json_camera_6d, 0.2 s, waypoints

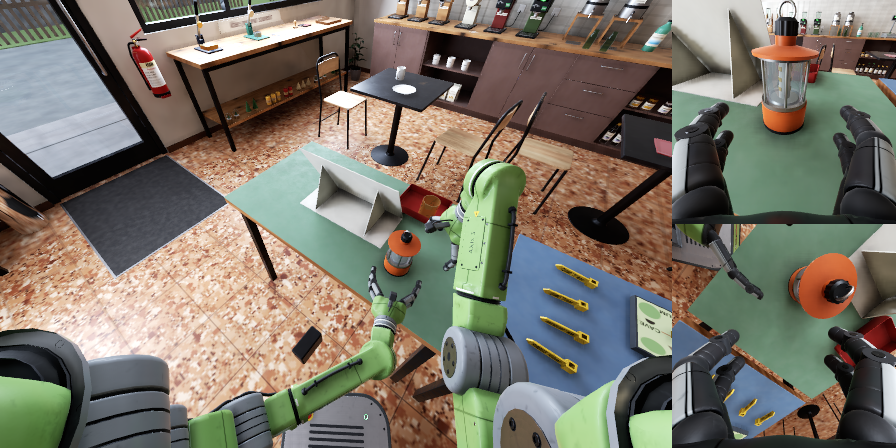R 294 60 650, 2 54 84, -20 -83 53, 100, tips 18 -58 147, 18 58 147, -18 58 147, -18 -58 147. L 184 178 753, 34 -57 75, 94 26 -22, 125, tips 19 71 147, 18 -70 147, -18 -71 147, -18 71 147. Base. Camera 771, 0 -65 -76
{"right": {"position": [0.294, 0.060, 0.650], "rotation": [-0.980, 0.179, -0.090, -0.200, -0.825, 0.528], "gripper": 0.100, "thumb": [0.018, -0.058, 0.147], "index": [0.018, 0.058, 0.147], "middle": [-0.018, 0.058, 0.147], "ring": [-0.018, -0.058, 0.147]}, "left": {"position": [0.184, 0.178, 0.753], "rotation": [0.071, -0.782, -0.620, 0.939, 0.262, -0.224], "gripper": 0.125, "thumb": [0.019, 0.071, 0.147], "index": [0.018, -0.070, 0.147], "middle": [-0.018, -0.071, 0.147], "ring": [-0.018, 0.071, 0.147]}, "base": [0.000, 0.000, 0.000]}

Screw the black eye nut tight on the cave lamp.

{"right": {"position": [0.314, 0.081, 0.639], "rotation": [-0.979, 0.187, -0.078, -0.201, -0.842, 0.501], "gripper": 0.100, "thumb": [0.018, -0.058, 0.147], "index": [0.018, 0.058, 0.147], "middle": [-0.018, 0.058, 0.147], "ring": [-0.018, -0.058, 0.147]}, "left": {"position": [0.184, 0.178, 0.753], "rotation": [0.071, -0.782, -0.620, 0.939, 0.262, -0.223], "gripper": 0.125, "thumb": [0.019, 0.071, 0.147], "index": [0.018, -0.070, 0.147], "middle": [-0.018, -0.071, 0.147], "ring": [-0.018, 0.071, 0.147]}, "base": [0.000, 0.000, 0.000]}
